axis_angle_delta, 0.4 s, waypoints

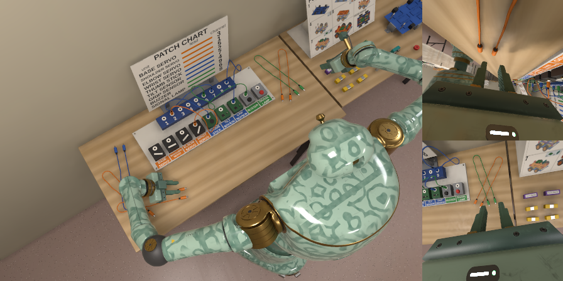R 416 -399 250, 49 4 -87, 8 -100 -1, 26. L 363 357 56, -27 -70 -66, 93 -36 0, 26. Base. Camera 35 424 1412, 29 -21 -93, -55 -83 1

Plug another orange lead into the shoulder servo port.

right position: 0.0 -0.1 0.1; rotation: -0.36 -0.12 -0.93 0.1
left position: -0.5 -1.1 -4.4; rotation: -0.27 0.20 0.94 0.9
base: 0.0 0.0 0.0
